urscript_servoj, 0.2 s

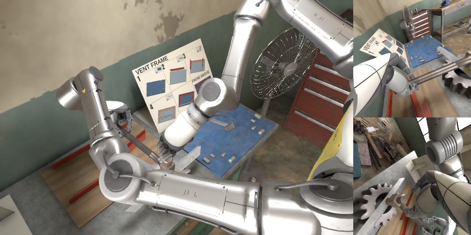R joints 118 28 -115 123 28 -33 70, 493 164 236, 42 -3 -91, 7 100 0, 31, tips 13 18 134, 17 84 136, 6 47 80, -11 43 71. L joints 69 33 -41 58 102 -96 -52, 708 148 177, -25 2 -97, 6 100 0, 6, tips 16 -34 134, 17 -64 135, 7 -48 68, -11 -46 60. Torso joints 781. Base. Camera 177 543 834, 44 -58 -68, -79 -61 0
servoj([2.0557, 0.4866, -2.0018, 2.1454, 0.4861, -0.5772, 1.2263]) # right
rq_move(178) # right
set_thumb([0.013, 0.018, 0.134]) # right
set_index([0.017, 0.084, 0.136]) # right
set_middle([0.006, 0.047, 0.080]) # right
set_ring([-0.011, 0.043, 0.071]) # right
servoj([1.2043, 0.5742, -0.7130, 1.0179, 1.7859, -1.6679, -0.9099]) # left
rq_move(240) # left
set_thumb([0.016, -0.034, 0.134]) # left
set_index([0.017, -0.064, 0.135]) # left
set_middle([0.007, -0.048, 0.068]) # left
set_ring([-0.011, -0.046, 0.060]) # left
set_torso([0.781])
set_base([0.000, 0.000, 0.0000])

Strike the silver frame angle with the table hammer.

servoj([2.0327, 0.4770, -2.0033, 2.1316, 0.4725, -0.5818, 1.2230]) # right
rq_move(191) # right
set_thumb([0.014, 0.022, 0.134]) # right
set_index([0.017, 0.080, 0.136]) # right
set_ring([-0.011, 0.043, 0.072]) # right
servoj([1.2069, 0.5717, -0.7139, 1.0111, 1.7858, -1.6706, -0.9122]) # left
rq_move(255) # left
set_thumb([0.019, -0.074, 0.115]) # left
set_index([0.025, -0.027, 0.114]) # left
set_base([0.000, 0.000, 0.0002])
